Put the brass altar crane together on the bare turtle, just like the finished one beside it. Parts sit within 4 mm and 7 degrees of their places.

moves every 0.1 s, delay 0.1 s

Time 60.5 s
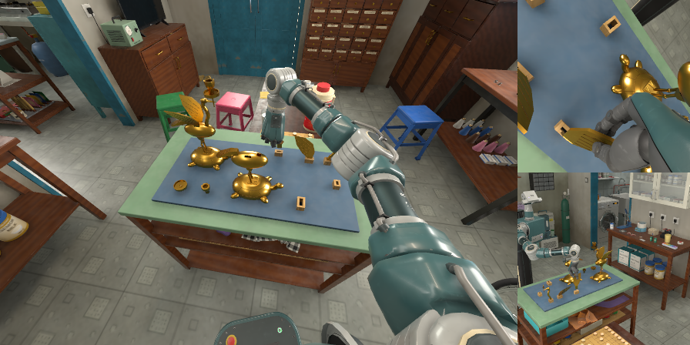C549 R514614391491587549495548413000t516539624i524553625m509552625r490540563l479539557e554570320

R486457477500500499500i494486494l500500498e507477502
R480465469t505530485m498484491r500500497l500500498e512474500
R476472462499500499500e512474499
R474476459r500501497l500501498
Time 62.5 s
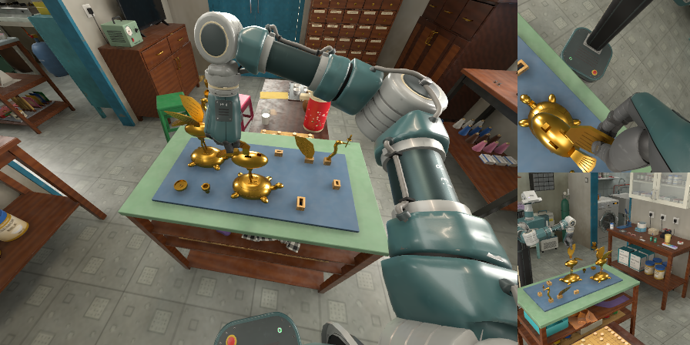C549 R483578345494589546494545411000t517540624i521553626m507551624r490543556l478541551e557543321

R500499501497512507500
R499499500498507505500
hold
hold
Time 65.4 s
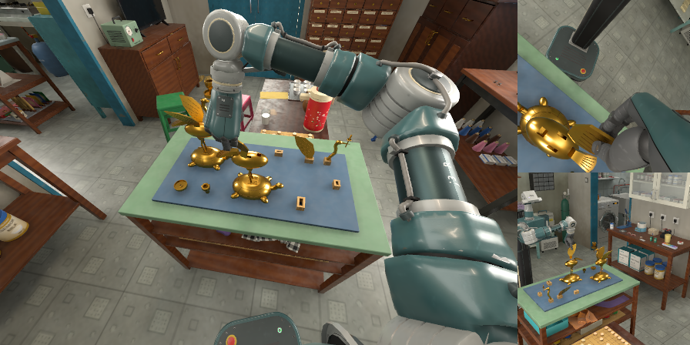C549 R483579345493591541482539410000t517540624i520554626m506550624r490543556l478541551e559540320

R499499499500503502500
hold
hold
hold
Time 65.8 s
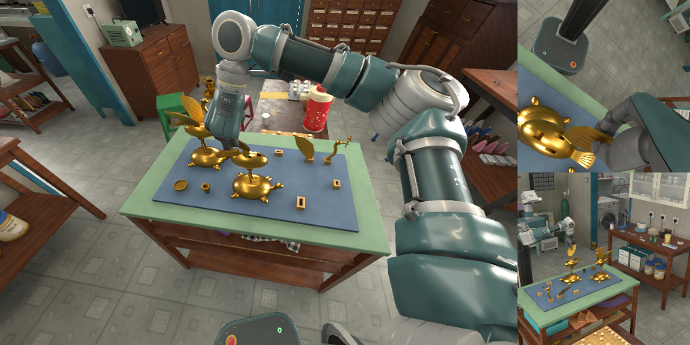C549 R482579346492591541474538411000t518539624i524553626m509551625r490543556l478541551e562541319

hold
hold
Rt502530485i495483492
R499500498
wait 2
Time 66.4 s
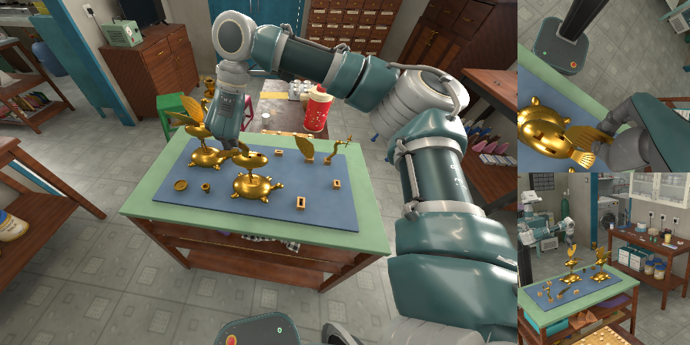C549 R483579345492591541474538411000t518540624i522553626m509551625r490543556l478541551e562541319

hold
R499499498500495497500
R499499498500490493500
R498499499500487491500
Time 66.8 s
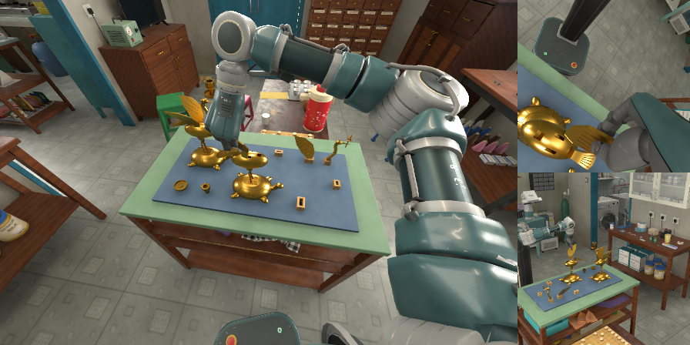C549 R483579345492591541477538411000t517540624i521553626m508551625r490543556l478541551e561540319

R498499499501488491500t501530485
R499499498501488491500
R499498498500489492500
R499499499500493495500
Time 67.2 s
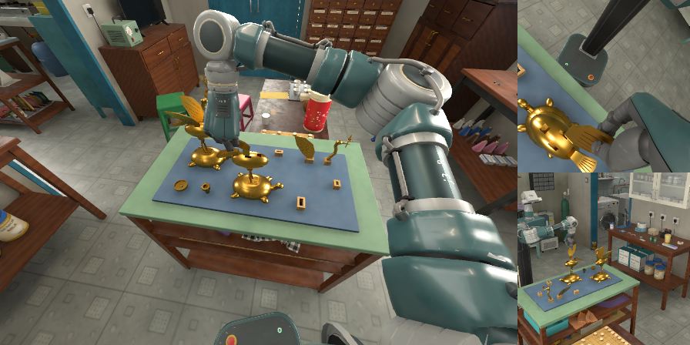C549 R483579345496591540498540408000t517540624i521553626m508551625r490543556l478541551e554538321

hold
R500499499501499499500
hold
R499499498
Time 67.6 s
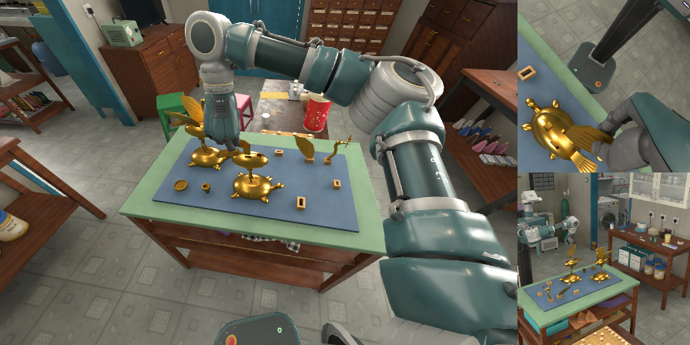C549 R483579345498592540506540409000t517540624i521553626m508551625r490543556l478541551e552538321

hold
hold
Rt500529485
hold
R499500499
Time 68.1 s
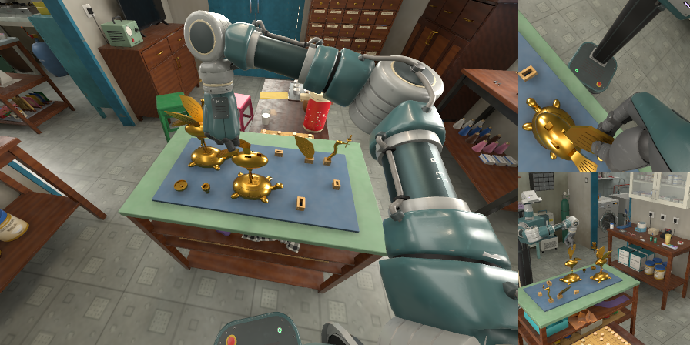C549 R483579345498591540507540409000t517540624i521553626m508551625r490543556l478541551e552538321

R499502499
R499503499
R500504498
R500505498
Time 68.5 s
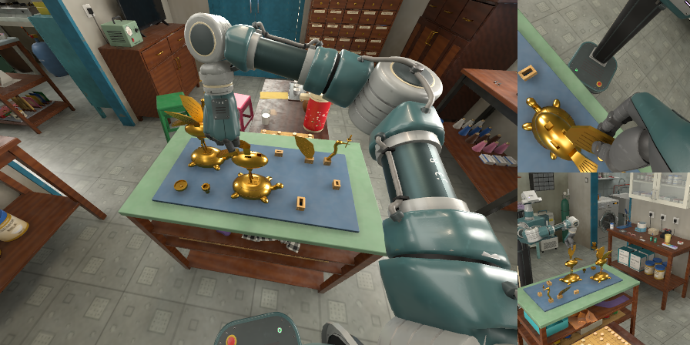C549 R483580345498591540507540409000t516540624i521553626m508551625r490543556l478541551e552538321

R500505498i498483492m497487492e501501500
R500505499e500500500
R500504499
R500505499i496488495m501489494
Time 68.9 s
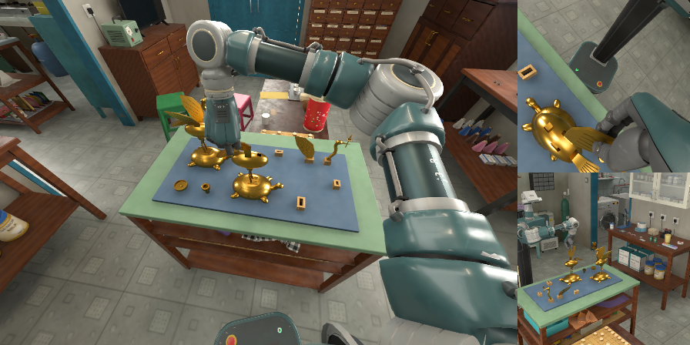C549 R483582345498591540507540409000t516539624i525552626m504551625r490543556l478541551e553539321

R500506499i496490496m503490495
R500506499
R499506499t500530485i496487494m502489493
R499499499t500529486m498486492
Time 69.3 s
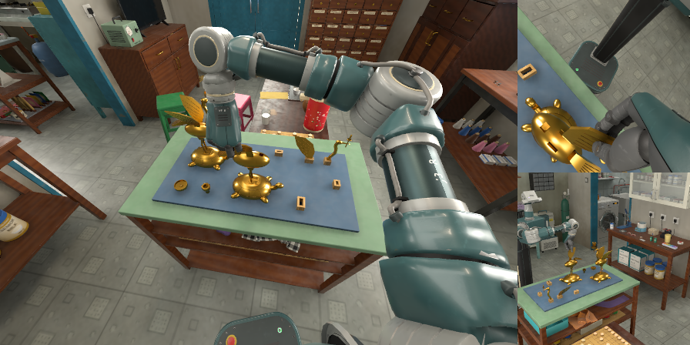C549 R483584345498591540506540409000t516540623i525553626m507552625r490543556l478541551e553540321

hold
hold
Rm496485491
hold
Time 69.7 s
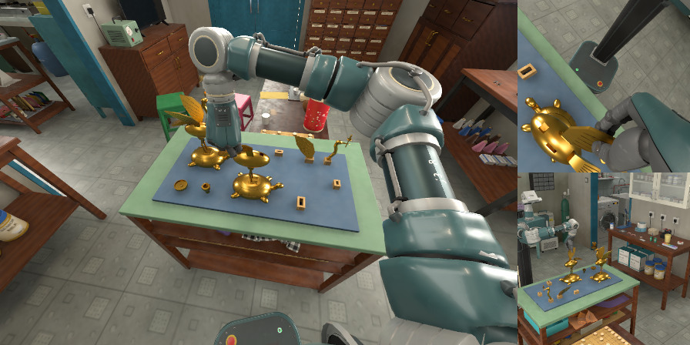C549 R483584345498591540506540409000t517540624i525553626m509552625r490543556l478541551e553540321

hold
Ri495486494m499486492
R499499499500500500500
R499494499
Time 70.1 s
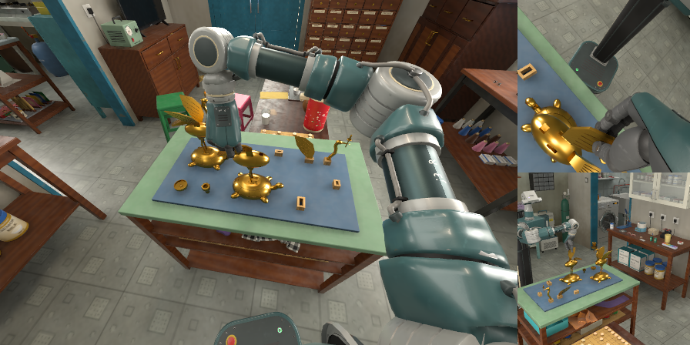C549 R483584345498591540506540409000t516540623i525553626m505552625r490543556l478541551e553540321

R499488499t501528486i496484493m502488493
R502485500499501503500
R505487501498502508500i497482492m501488493
R508492502497502512500m497486492
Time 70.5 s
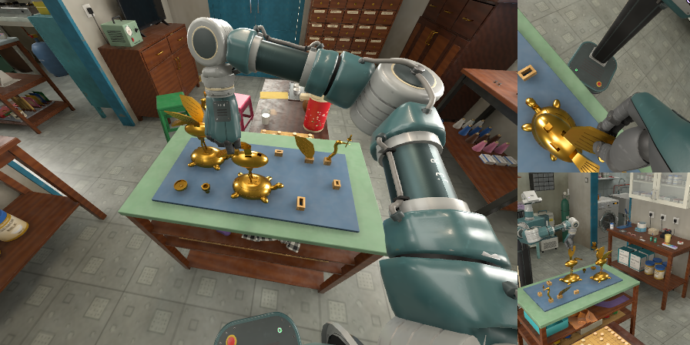C549 R483580345497592540505540408000t515540623i521554626m508552625r490543556l478541551e553538321

R509496502497502513500i499481491
R506498502498502509500i501479490m500487493
R501499500499501504500i500481491m497486492
Ri498485493m497485491
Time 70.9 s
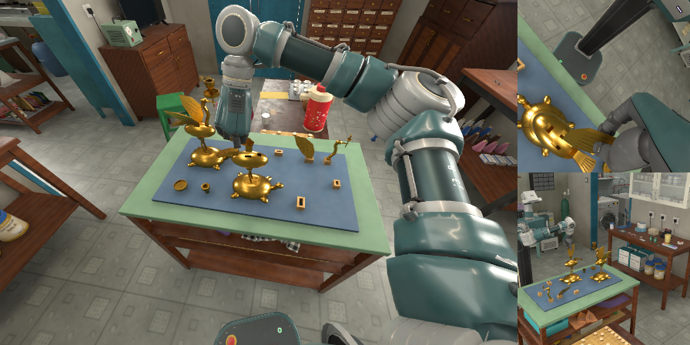C549 R486578347483591537496537407000t515540623i522552625m507553625r490543556l478541551e562542319

Ri496489495m502487492
Rt504529486i496492497m499484491
Rm496482489
Ri497489495
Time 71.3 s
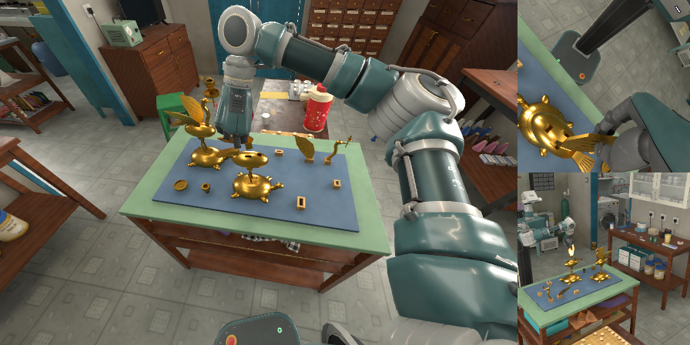C549 R486578347482592536496536407000t512540623i524551625m509554626r490543556l478541551e562542319

Rt505528487i496486494m500484491
hold
R497499498499503499500
R495499497498508497500
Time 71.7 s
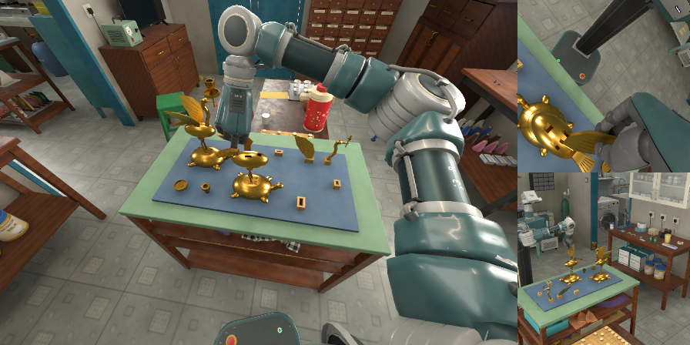C549 R486578347482592536496536407000t512540623i524552626m504553626r490543556l478541551e562542319

R493500497497511495500t506528486i496486493m502486492
R493500497497512494500e489495502
R495500498497509496500e492495501
Ri498484492m499484490
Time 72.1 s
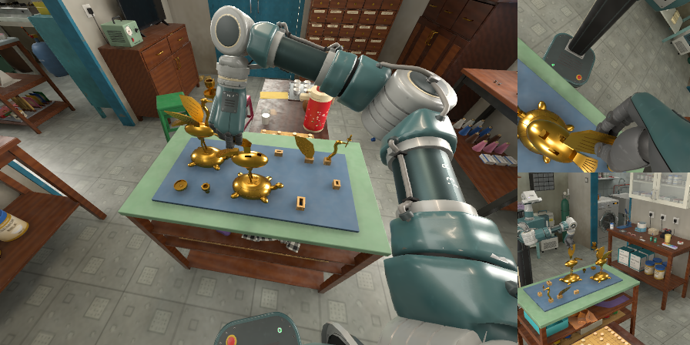C549 R485578346491594534487533407000t512540623i522552626m505553626r490543556l478541551e558541320

hold
hold
Rt506528486i497484493m500485491
hold
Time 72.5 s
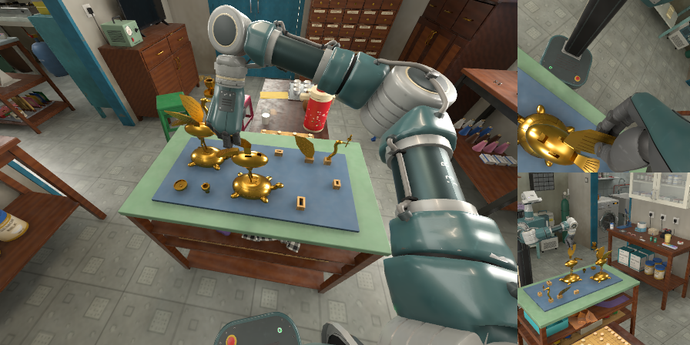C549 R484578346495594533482531407000t513540623i522552625m504553625r490543556l478541551e558540320

hold
R499499498501499500500i501481491m498485492
R499500498501498499500
R500501498502497499500i500483492m498485491
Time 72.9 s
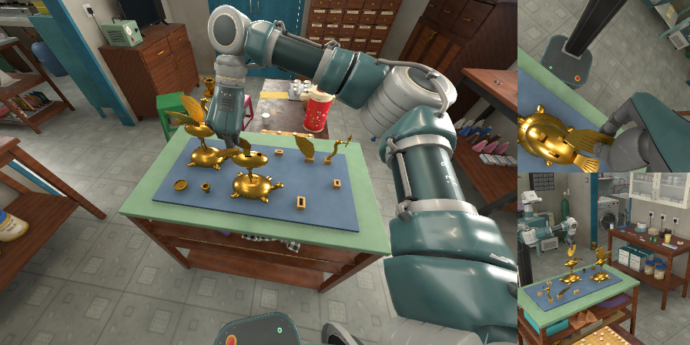C549 R484578346495594533482532407000t514539624i518552625m508552624r490543556l478541551e558540320

R500501498502497499500i497488494m500487492
R500501497502497499500i496489495
R499501498
R499502498t502529486i496487494m497485491
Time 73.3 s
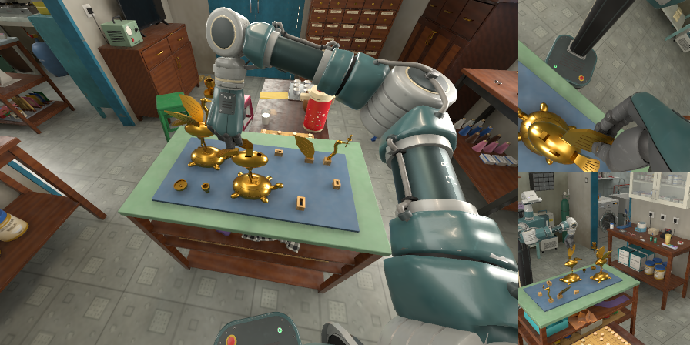C549 R484579346495593535487534407000t516539624i524552625m508552625r490543556l478541551e558540320

R499503499
R500504498
R500504498
R500505498i496485494m499486492
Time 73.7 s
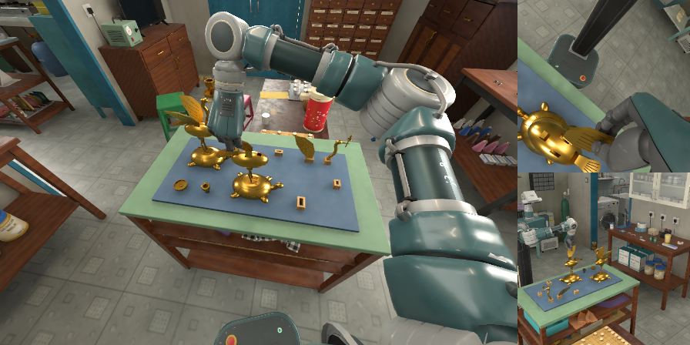C549 R484580346495593535488535407000t517540624i524553626m506552625r490543556l478541551e558540320

R499505499
R499505499
R499505499t501528486i497482492m500488493
R500505499
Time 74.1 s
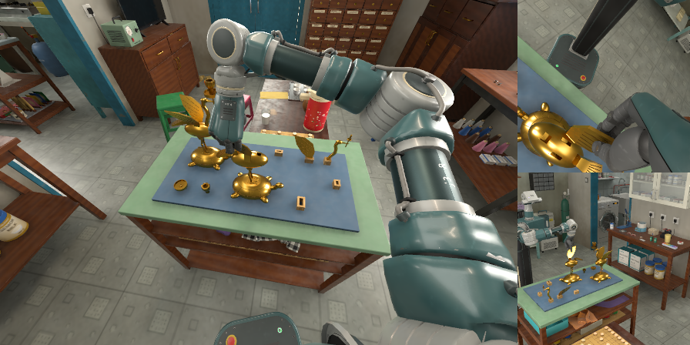C549 R484582346495593535488534407000t516540624i521554626m504551624r490543556l478541551e558542320

R500505499i496483492
R500504499t500531485i494493497m496485491
R500504499
R499504499i497488494m497486492
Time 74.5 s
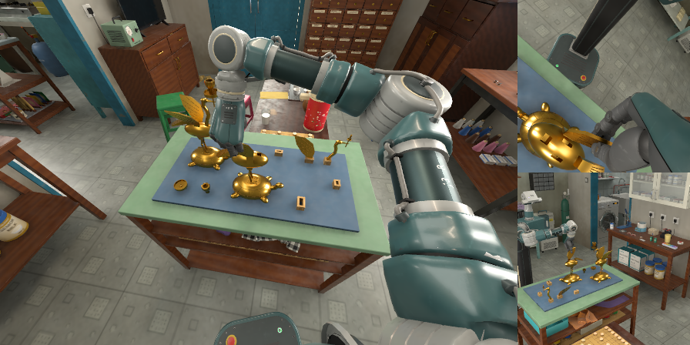C549 R485585346495593535487534407000t516538624i524551625m508551625r490543556l478541551e559543321

R499505499i496486493m498487492
R499504499i496486494m499488493
R500502499
Rm497487492
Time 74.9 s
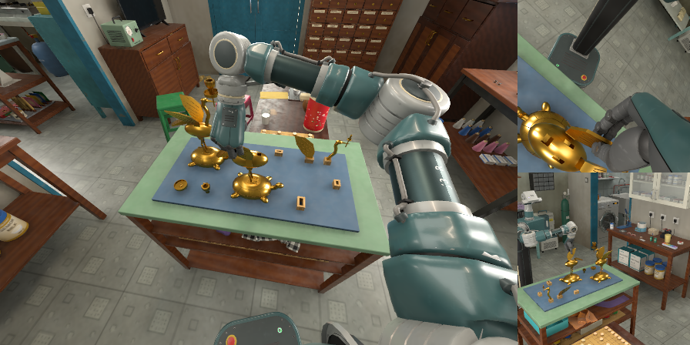C549 R485587346495593535488534407000t516539624i525552625m507551624r490543556l478541551e559544321

hold
R499500499i495488495m496486492
hold
hold
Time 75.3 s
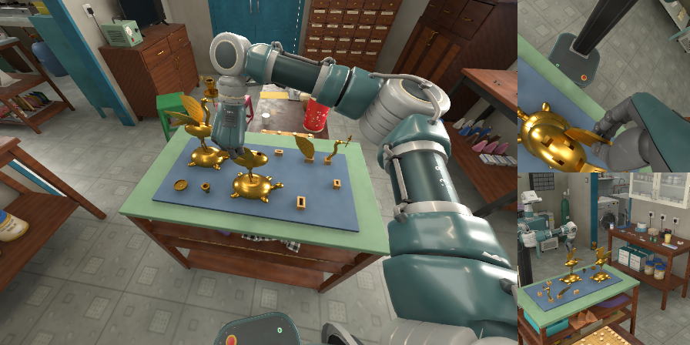C549 R485587346495593535488534407000t517539624i526552626m508551624r490543556l478541551e559544321

R499492499
R499484499
R498480498503500499500e497487499
R497483498506500498500e499486498
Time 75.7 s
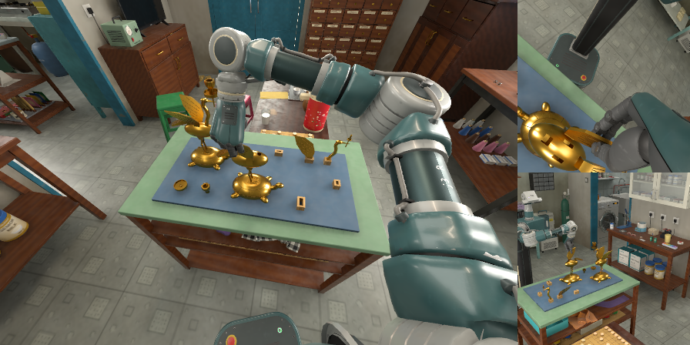C549 R485585346495593535487534407000t517539624i526552626m508551624r490543556l478541551e558543320

R496489497511500498500e500488498
R495495497514500498500e501490498
R495498497516501497500
R494498498515501497500
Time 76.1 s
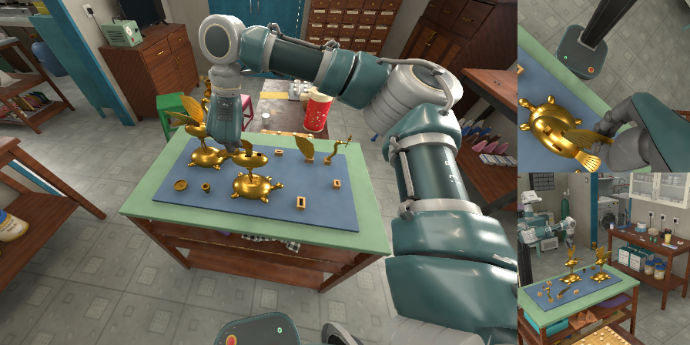C549 R484580346497588548489547413000t517539624i526551626m508552625r490543556l478541551e558538320

R495499498509500498500
Rt502530485i494488494m497486492
hold
hold
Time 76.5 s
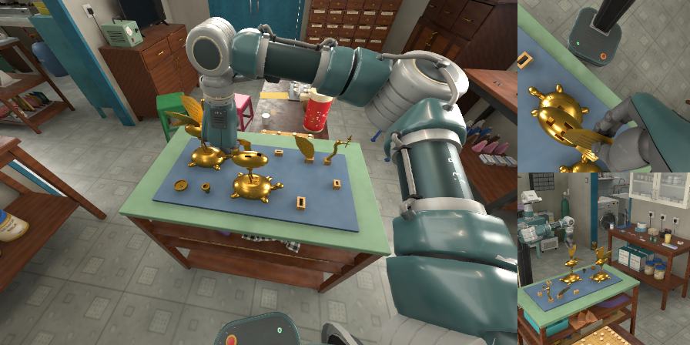C549 R482579346500580559490559420000t516539624i525552626m507552625r490543556l478541551e558536319

Ri497483492m499488493
hold
Rt502528486i499480491m500489494
Ri502477489m501492495
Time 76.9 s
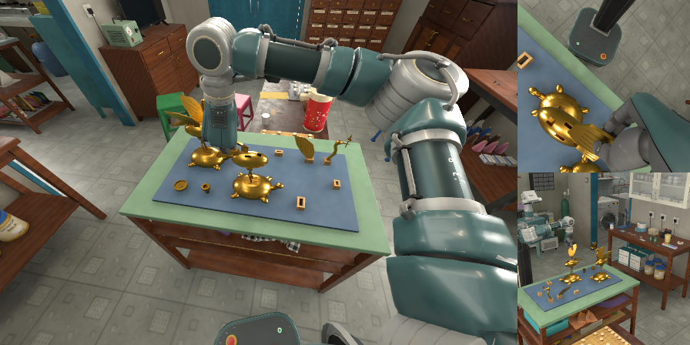C549 R482579346500581559490559420000t516541623i516554625m504550624r490543556l478541551e558536319

hold
R500499499497496497500t500528486i499480491m502491495
R500498499494492493500i497483493m501488494
R499498500493491491500
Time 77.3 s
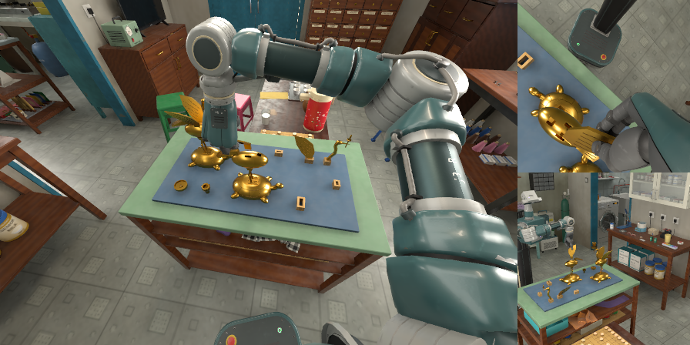C549 R482579346500581558492558419000t517540623i523553626m505552625r490543556l478541551e557536320

R499498500493491491500t499528486m498486492
R500498500492490492500e482492501
R500498500492490492500e484485498
R499498500493490491500e482483497
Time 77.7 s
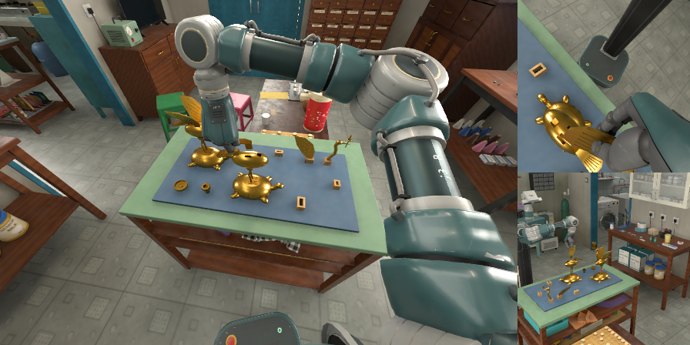C549 R483579346503587548510548413000t517540623i523553626m507552625r490543556l478541551e551534320

R499498499494491491500e482488498
R499498499496495495500
hold
hold
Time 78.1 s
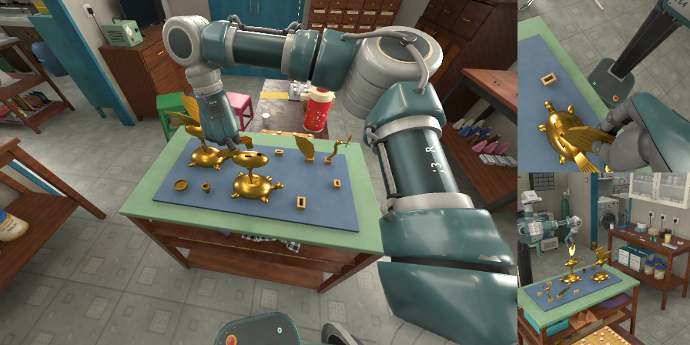C549 R483578346507591541525539411000t517540623i523553626m507552625r490543556l478541551e544529320

hold
hold
Rt498528486
hold
hold
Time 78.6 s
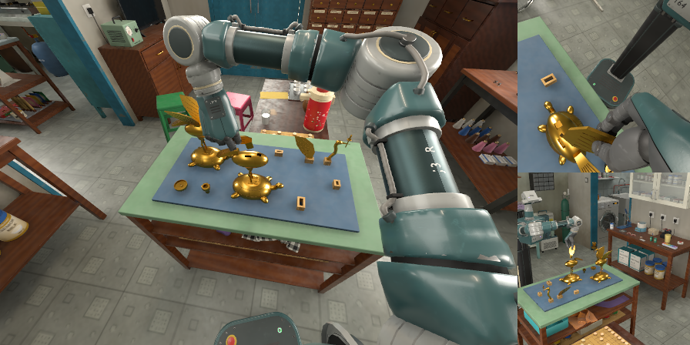C549 R483578346507591541525538411000t517540623i523553626m506552625r490543556l478541551e544529320

R499499499500501501500e500495498
R499498499499505503500e503490496
R499497499499508505500
R499497498499509507500e510496498
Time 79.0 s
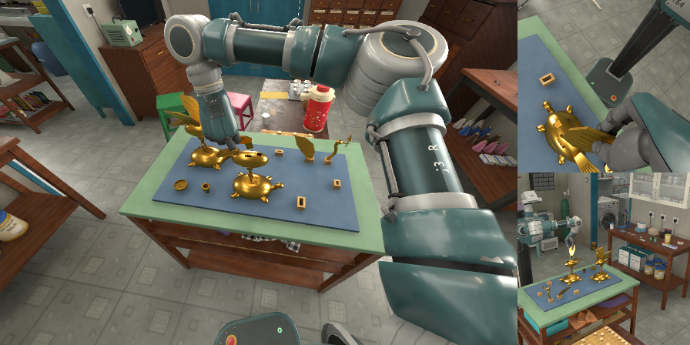C549 R483578346506591540522538410000t516540623i523553626m506552625r490543556l478541551e545526319

R499498498499508507500t497527486i497484492
R498497498499508506500
R498498498499508506500
R498498499499509507500t498527487i499480491
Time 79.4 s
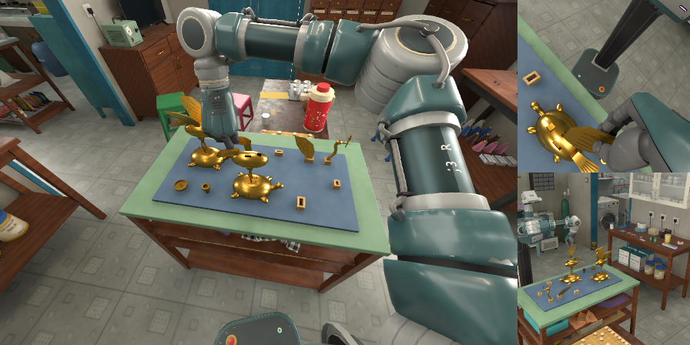C549 R482578346502593538507538408000t515540623i519553626m506552625r490543556l478541551e549526318

R499498499500507505500
R499500498500503502500
R499502498i497487494
R499504498t499529486i497491496
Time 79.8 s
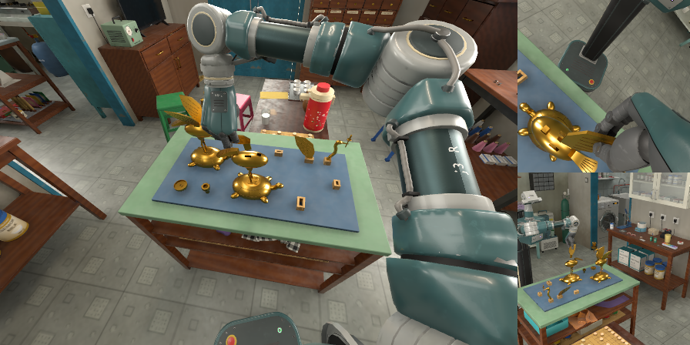C549 R482577346500593537496537407000t514539624i524550625m507553625r490543556l478541551e552527318

R500505499500500500500
R500505499
R500505498t501529486i497489495m498485491
R499505498
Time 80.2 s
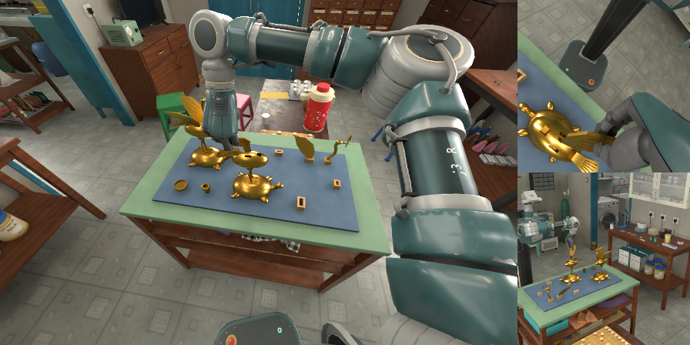C549 R482579346500593537496537407000t514539624i524551625m507553625r490543556l478541551e552528318

R499505498
R499505499i497490495m496483490
R500505499
R501506499
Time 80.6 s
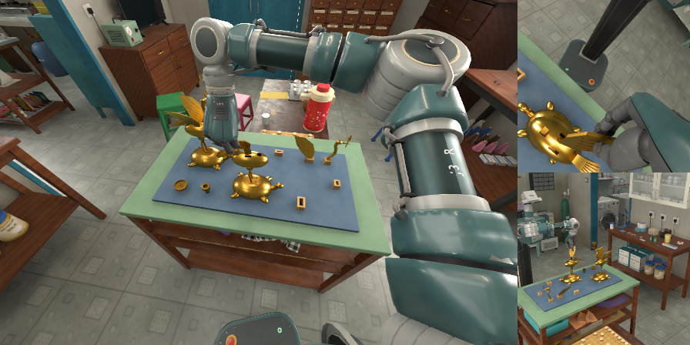C549 R482582346499593537496537407000t514539624i525551625m509553625r490543556l478541551e553530319

R501506499t502529486i496491496
R499498500
hold
R499498499
